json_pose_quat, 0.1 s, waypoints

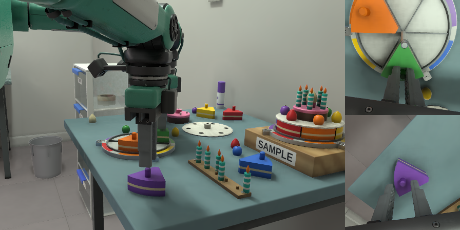R 388 -356 65, 0 -1 -100, 47 88 0, 26. L 485 -121 56, 0 1 -100, 5 100 1, 9. Camera 248 -854 260, 33 91 -23, 94 -34 3
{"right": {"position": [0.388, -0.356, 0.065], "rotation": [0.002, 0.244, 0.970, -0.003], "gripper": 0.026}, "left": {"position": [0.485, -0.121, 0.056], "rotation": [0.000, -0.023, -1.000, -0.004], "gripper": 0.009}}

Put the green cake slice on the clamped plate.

{"right": {"position": [0.387, -0.356, 0.065]}, "left": {"position": [0.485, -0.121, 0.052], "rotation": [0.003, -0.025, -1.000, -0.004], "gripper": 0.000}}
